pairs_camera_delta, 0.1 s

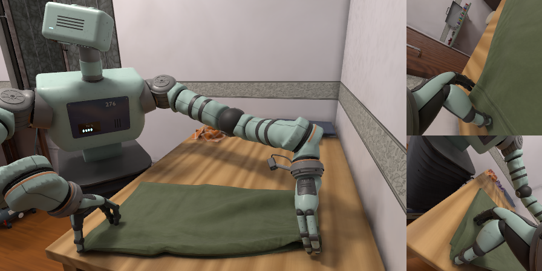R -227 210 558, 12 94 31, 43 -33 84, 77, tips 13 -6 104, 18 85 105, 3 84 105. L 216 200 520, 25 95 19, 35 -27 90, 66, tips 12 0 104, 17 -79 105, 3 -79 105. Base. Camera 1160, -4 -95 -31

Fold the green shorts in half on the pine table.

R: position x=-1 y=-6 z=-3 thumb thumb_x=+0 thumb_y=+0 thumb_z=+0 index index_x=+0 index_y=+0 index_z=+0 middle middle_x=+0 middle_y=+0 middle_z=+0 | L: position x=-1 y=-6 z=-3 rotation rx=-0.1 ry=+0.0 rz=+0.1 grip=-1 thumb thumb_x=+0 thumb_y=-2 thumb_z=+0 index index_x=+0 index_y=+0 index_z=+0 middle middle_x=+0 middle_y=-1 middle_z=+0 | base forward=+0 left=+0 turn_left=+0.0
